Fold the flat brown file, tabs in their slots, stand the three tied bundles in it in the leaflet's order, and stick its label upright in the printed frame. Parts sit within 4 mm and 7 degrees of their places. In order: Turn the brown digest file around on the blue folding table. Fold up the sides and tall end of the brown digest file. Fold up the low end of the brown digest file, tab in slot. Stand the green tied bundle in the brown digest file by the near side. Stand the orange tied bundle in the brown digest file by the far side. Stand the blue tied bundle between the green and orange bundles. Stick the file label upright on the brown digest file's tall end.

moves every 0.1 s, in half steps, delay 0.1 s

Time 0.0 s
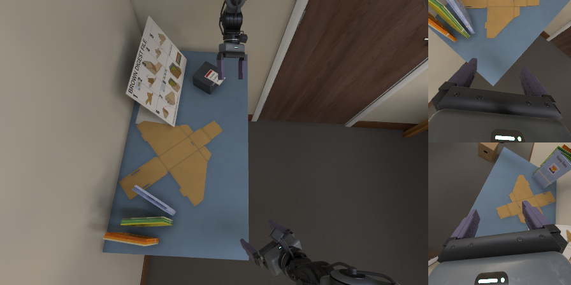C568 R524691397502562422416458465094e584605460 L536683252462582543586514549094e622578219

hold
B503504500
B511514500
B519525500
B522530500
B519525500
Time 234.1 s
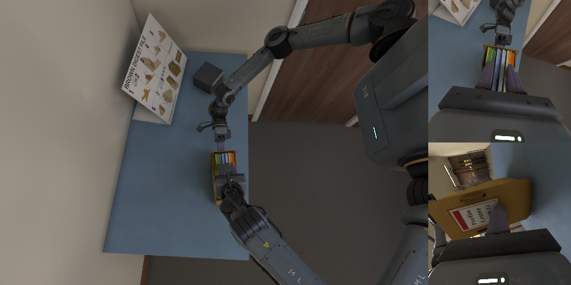C568 R515734326507526404498597525000e569667422 L516697308494566575600500508029e568620204

hold
hold
hold
R503500505 L504498495
R501496515 L503488490498500499503
R497490528502500501500 L501476490
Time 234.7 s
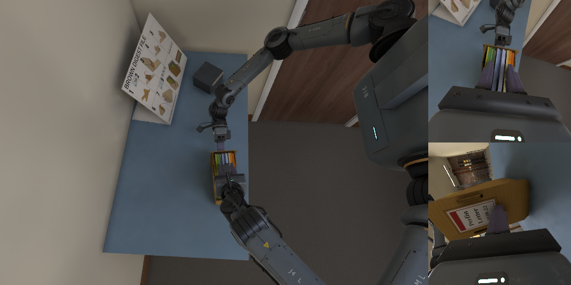C568 R515735326507526404498597526000e569667423 L516697307494567574600500508029e568619204

R493486540504500499520 L500470487500500500517e512482489
R494486544506500500500 L502466480e518476485
R495488549510500501540 L503464470500500500525e525480481
R497478556515500500500 L503460457
R495466561518500502540 L503456451500500500515
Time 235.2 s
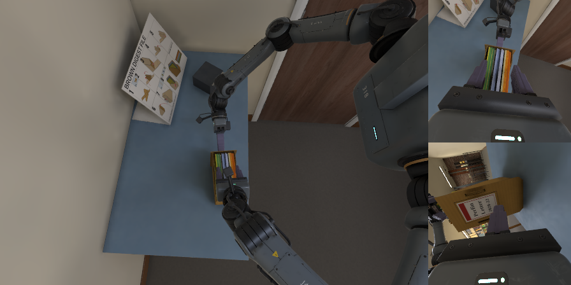C568 R514731338507533406498595532003e570660433 L517688301494567574600500508061e575614199

R495464561520500502540 L504456449
R496466558520498502540 L503460451500500500515
R497474549516498501540 L503466459
R496482539513500500500 L502476469
R499492523 L501488484
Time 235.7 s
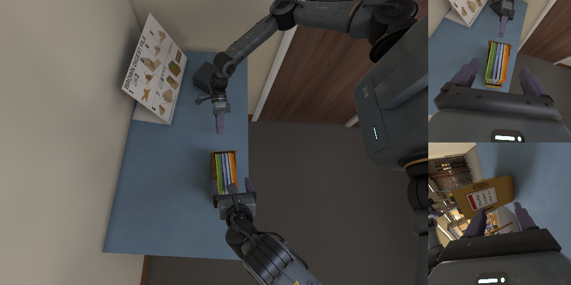C568 R513722354506549413496587548075e571648444 L518677288494567574600500508090e584612193

L501496496
hold
L500500500
hold
hold
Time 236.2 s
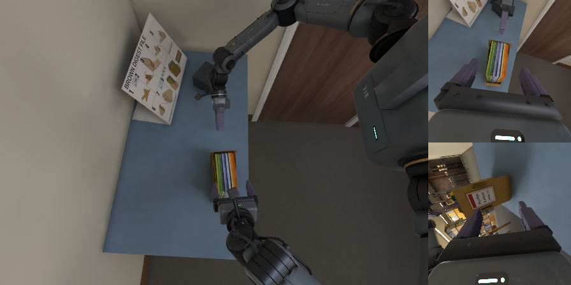C568 R513721355506550414497587550079e571647444 L518676287494567574600500508090e585612193

hold
hold
hold
hold
hold
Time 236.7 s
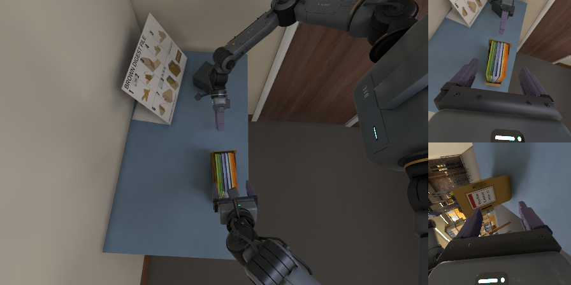C568 R513722355506550414497587550079e571647444 L518676287494567574600500508090e585612193

hold
hold
hold
hold
hold
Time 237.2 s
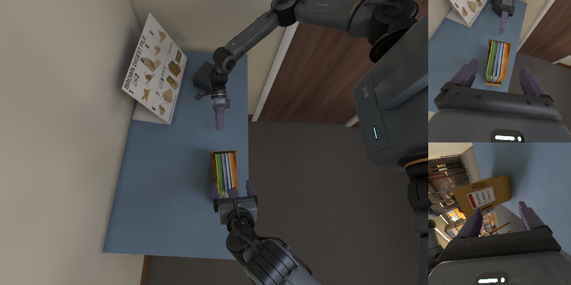C568 R513722355506550414497587550079e571647444 L518676287494567574600500508090e585612193

done
